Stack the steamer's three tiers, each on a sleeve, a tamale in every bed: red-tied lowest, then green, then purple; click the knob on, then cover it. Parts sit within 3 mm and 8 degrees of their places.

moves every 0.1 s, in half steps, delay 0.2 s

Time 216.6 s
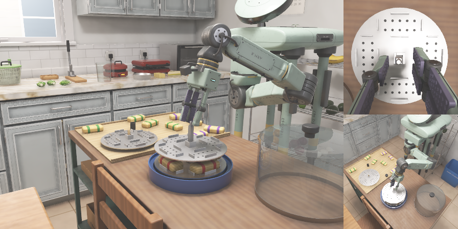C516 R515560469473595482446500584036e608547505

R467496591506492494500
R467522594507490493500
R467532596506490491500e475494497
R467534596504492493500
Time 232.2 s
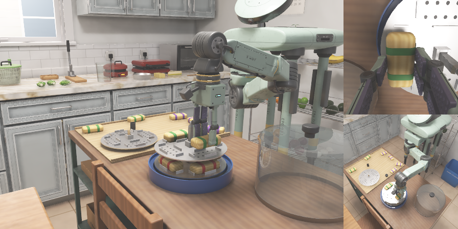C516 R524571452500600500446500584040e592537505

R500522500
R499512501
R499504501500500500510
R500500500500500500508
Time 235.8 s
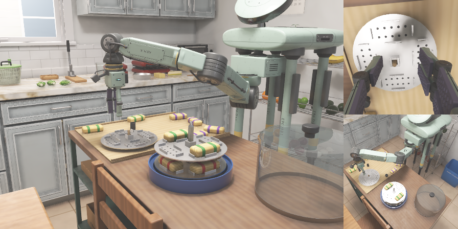C516 R448572529501600501452500588054e533533522

R426520576501502501500
R424522577
R427528574499502501500
R435536566499502501500
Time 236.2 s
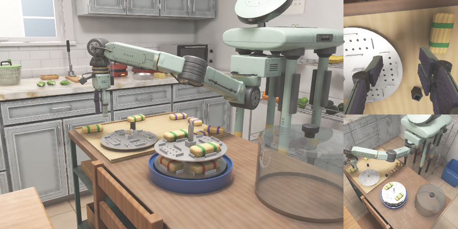C516 R430578548501600501453500589054e517537535

R457544544
R480546517
R494530503
R499510499
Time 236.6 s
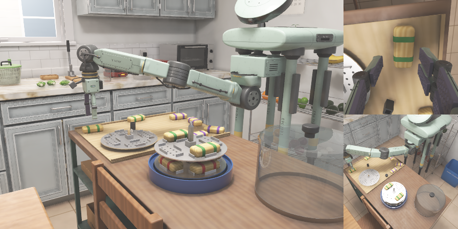C516 R417585562501600500455500589054e504542551

hold
hold
R500518497500502500500
R501536499
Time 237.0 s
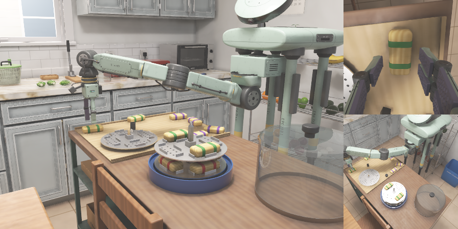C516 R416589562500600500455500589054e504544550

R500542500
R499534499
R500520500
hold
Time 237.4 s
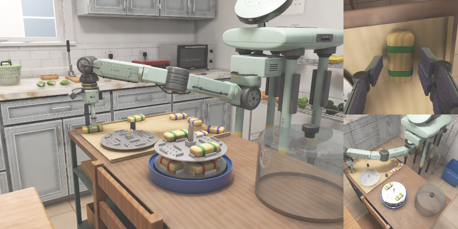C516 R416596562500600500455500589054e504547548

hold
R500498500500500500481
R500500500
hold
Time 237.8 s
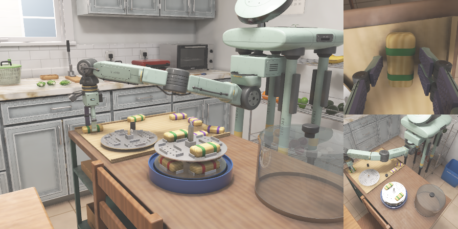C516 R416597562500600500455500589054e504548547

hold
hold
hold
hold
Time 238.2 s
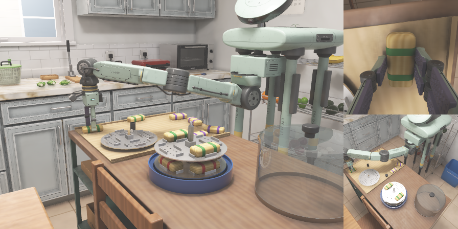C516 R416597562500600500455500589040e504548547

hold
R501478499
R504456493500502500500
R518444479499510501500
R535450459500518500500
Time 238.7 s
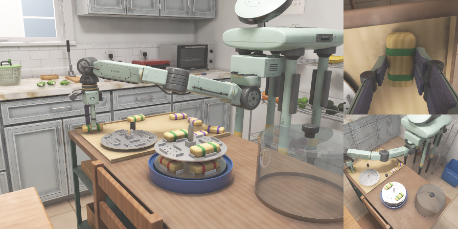C516 R416596562501600500455500589040e504547548

R550460435500524500500
R562472420501530499500
R567480417501534499500
R567482417501534499500
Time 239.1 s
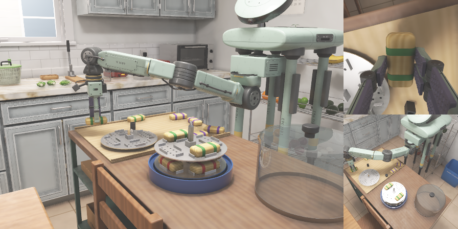C516 R424585551500600499469500595040e511541540

R566482419500532500500
R564480417500532500500
R563480419500534500500
R564482417500534497500
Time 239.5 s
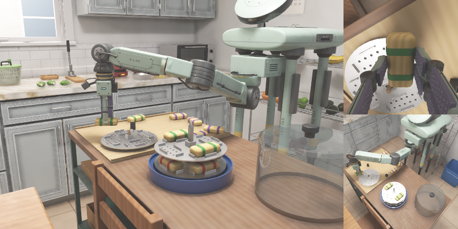C516 R439581533499600500494500600040e526538525

R567482417500534497500
R567482417500532500500
R567480417500532500500
R566480419499534499500
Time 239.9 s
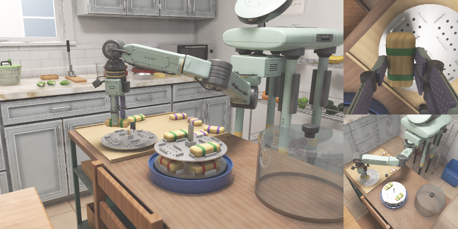C516 R453577515500600500519500598040e539537516

R564482417499534499500
R566482416500534500500
R566482416501532499500
R564482417499534499500
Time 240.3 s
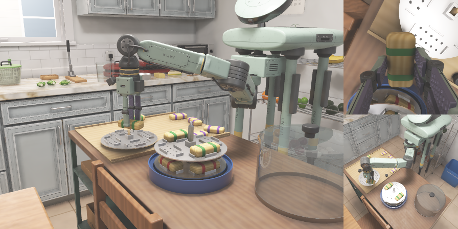C516 R466573500499600500540500592040e552537509

R566480419499534499500
R567480417499534499500
R566480419500532500500
R564482417500534500500
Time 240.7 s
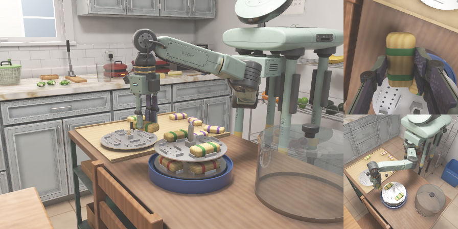C516 R480569482500600500562500579040e562537506

R563490419500534500500
R559502426499530499500
R538522453499520499500
R517534480
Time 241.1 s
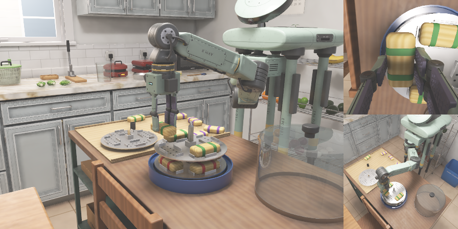C516 R496566462500600501581500559040e567537505

R504526496
R500510500
R500500500499502501500
hold
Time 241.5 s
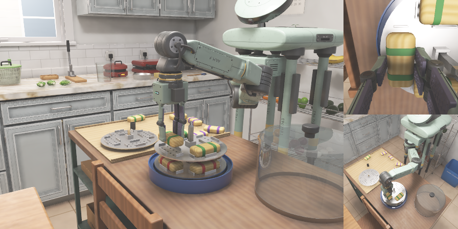C516 R499571457500600500584499554040e571540504

R500500500500500500500
R500502500
R500512500
R500524500500498500500
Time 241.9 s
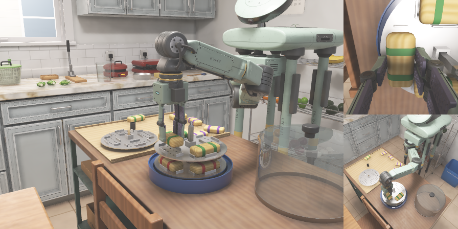C516 R500571457500600500585500553040e571540504

R500528500
R500522500
R500512500
R500504500500500500510
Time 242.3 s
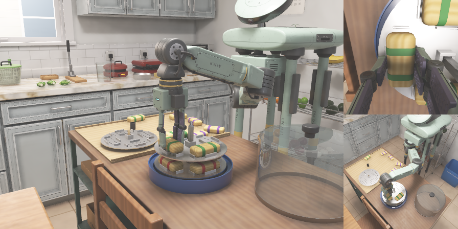C516 R500575457500600500584500554040e572542503

R500500500500500500508
hold
hold
hold
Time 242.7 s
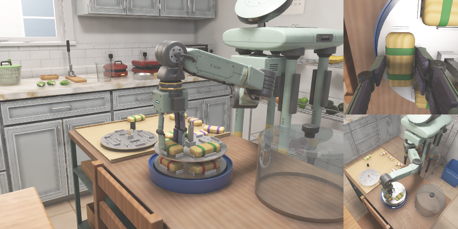C516 R500577457500600500584500554047e573543502

hold
R499478501
R497456506500502500500
R493444524500506500500
R488452547500512500506
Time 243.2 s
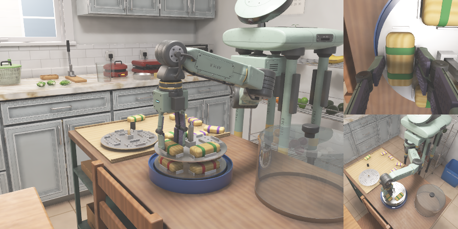C516 R499576457500600500584500554048e572542503

R479474572500520500500
R474500592500526500500
R470516602500528500500
R470518605501530499500
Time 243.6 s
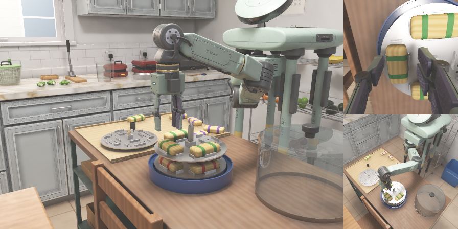C516 R497566467500600500589500546053e572537505

R471518603503530500500
R470518605503528500500
R470520608503528500500
R470518608501530501500
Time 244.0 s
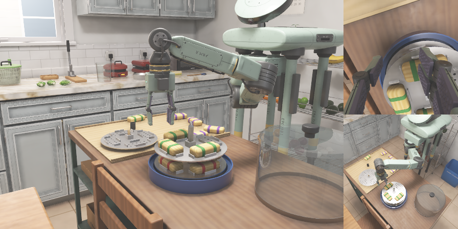C516 R490569489500600499597500526054e574538504

R468518606501530501500
R470518605501530499500
R470520605501530499500
R470518605503528500500
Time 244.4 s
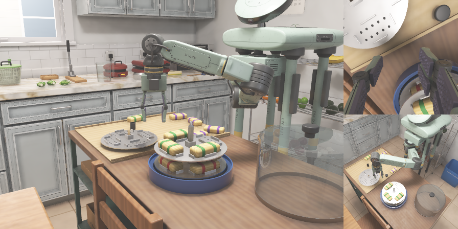C516 R484573511500600499600501505054e570540504

R470518605501528501500
R471518603501528501500
R470518605500530500500
R470518605501530499500
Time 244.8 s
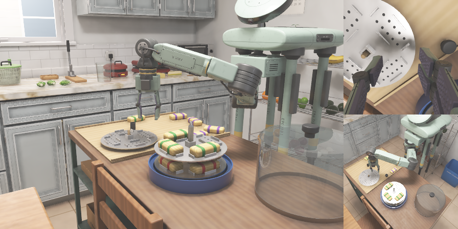C516 R478577534500600500599500484054e560540506

R470518605501530499500
R470518602501528501500
R470516605501528501500
R471516603501528501500
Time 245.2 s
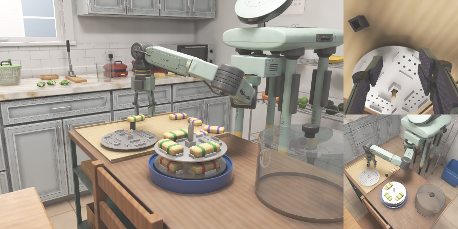C516 R471581557501600500593499462054e546541511

R470518605501530501500
R470518605500530500500
R470518605500528500500
R471516598501526501500
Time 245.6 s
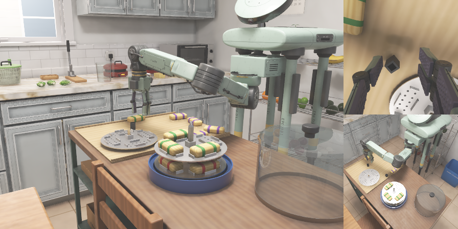C516 R465585579500600500582500443054e530542520

R477512578501522501500
R485510555501516501500
R492504528501508501500
hold
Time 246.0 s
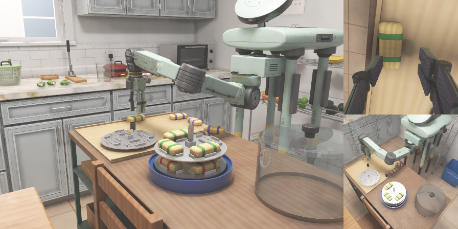C516 R459588600500600500570500428054e516543532

R500500500
hold
R500504500
R500518500
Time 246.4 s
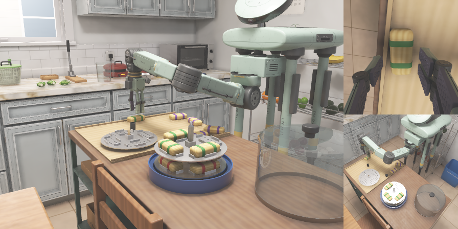C516 R458589604500600500567500426054e514543535

R501534499500498500500
R501540499
R500534500
R499520501
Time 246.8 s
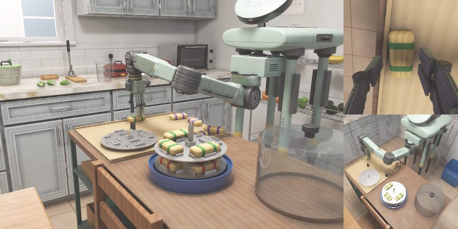C516 R458591604500600500567500426054e514545534

hold
hold
R501500499500500500482
hold
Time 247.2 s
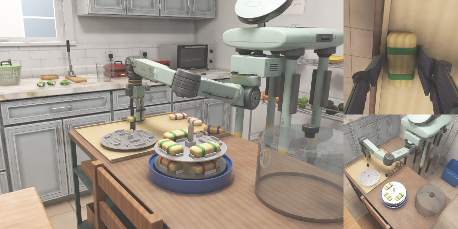C516 R458598604500600500568500426054e514547533

R500500500
hold
hold
hold
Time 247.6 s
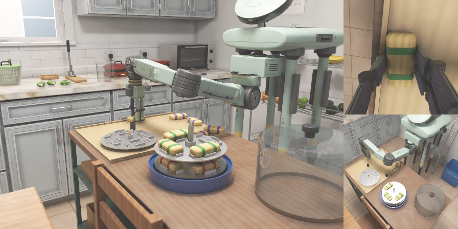C516 R458598603500600500568500426043e514547533

R500500500500500500495
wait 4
R501476499
R506456491500498500500
R520452466500488500500
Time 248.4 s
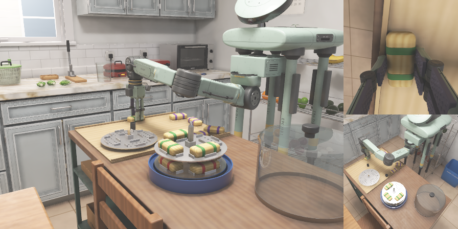C516 R458597603500600500568500426040e514547533

R536460435500480500500
R547468415500474500500
R552474410500472497500
R550478409500470497500
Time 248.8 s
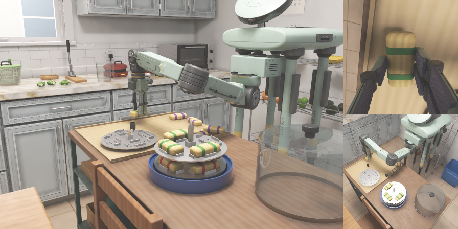C516 R463588594499600500575501434040e520543528

R552480408499470499500
R553478406499470499500
R553478409501472499500
R550478409500472500500
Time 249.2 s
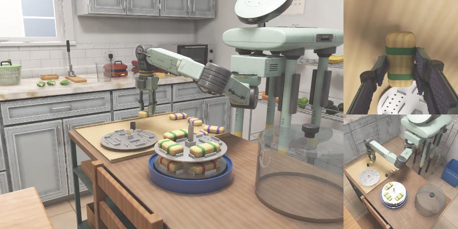C516 R475583574499600500588501452040e537541515

R552478408499472499500
R553478406499470499500
R552478408499470499500
R552478408500470497500
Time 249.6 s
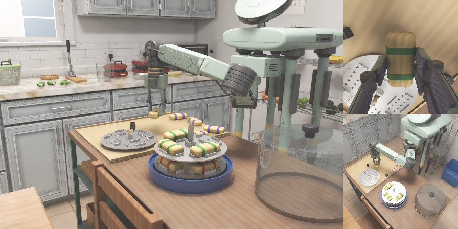C516 R486578554499600500596501472040e557540507

R550478409501472499500
R550478409500472500500e581492498
R553478406499470499500e588468511
R552478408499470499500e581468515
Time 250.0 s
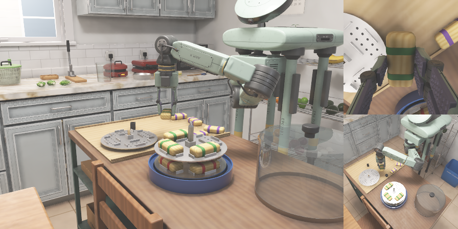C516 R497574534500600501600500493040e575541503

R550478409499472499500e568486511
R552478408499472499500
R552478408499472499500
R550478409499470501500
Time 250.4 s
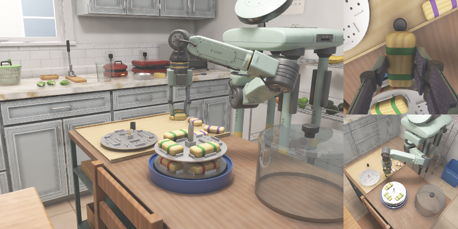C516 R507569516500600501599500513040e592537505

R552478408499470501500
R552478408499472499500
R552482408499472499500
R547502418499474499500
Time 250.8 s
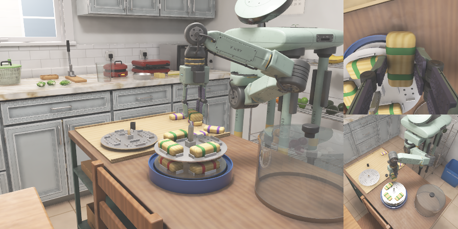C516 R519564494499600501593500536040e602537507

R540526430499478499500
R522542457499486499500e520514500
R508544483e518506504
R500528497e511498506
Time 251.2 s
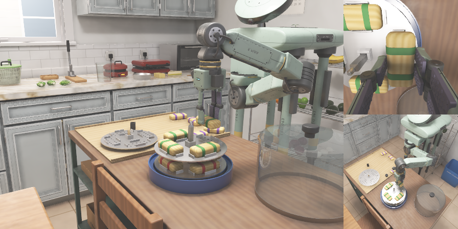C516 R529566477500600501585499553040e607538507

R500508500
R499500501
hold
hold
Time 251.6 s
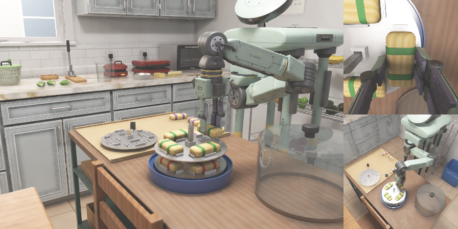C516 R530571476501600500585500553040e609539508

hold
R500514500500498500500
R499526499
R499530499
R500522500
R501512501
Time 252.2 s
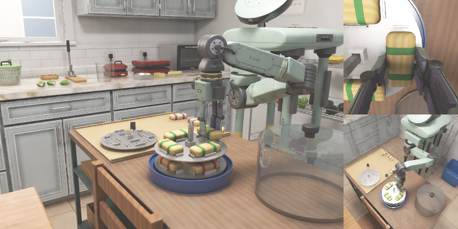C516 R529574476500600500584500554040e609540508

R500504500500500500510
R500500500500500500508
hold
hold
